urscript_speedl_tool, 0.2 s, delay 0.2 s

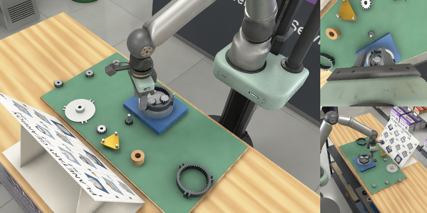R -5 755 664, 1 100 0, -35 0 94, 46. Camera 866, 6 76 65, 100 -8 0

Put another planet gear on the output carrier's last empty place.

speedl(in_tool([0.229, 0.015, 0.054, 0.03, -0.01, -0.65]), a=5)
rq_move(148)
